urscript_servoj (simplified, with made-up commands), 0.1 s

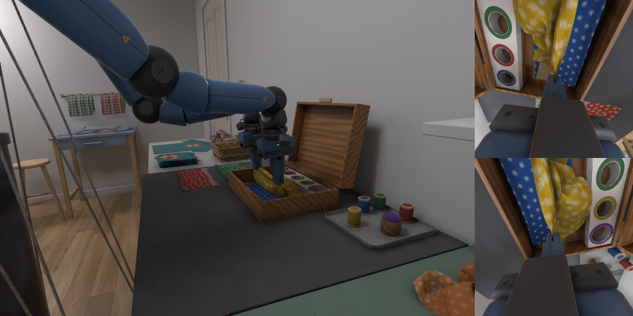R joints -28 41 44 -1 -80 -71, 605 62 86, 7 2 -100, 98 17 8, 2. L joints 1 20 78 -1 -94 -81, 577 224 86, 7 2 -100, -98 -17 -7, 2. Torso joints 783. Base. Camera 398 -643 332, 12 96 -24, 99 -14 -4
right: servoj([-0.4951, 0.7130, 0.7599, -0.0219, -1.4006, -1.2451])
right: rq_move(250)
left: servoj([0.0092, 0.3576, 1.3566, -0.0150, -1.6442, -1.4101])
left: rq_move(250)
set_torso([0.783])
set_base([0.000, 0.000, 0.0000])

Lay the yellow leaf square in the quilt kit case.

right: servoj([-0.4979, 0.6987, 0.7416, -0.0130, -1.3911, -1.2431])
right: rq_move(242)
left: servoj([0.0056, 0.3301, 1.3535, -0.0138, -1.6260, -1.4061])
left: rq_move(255)
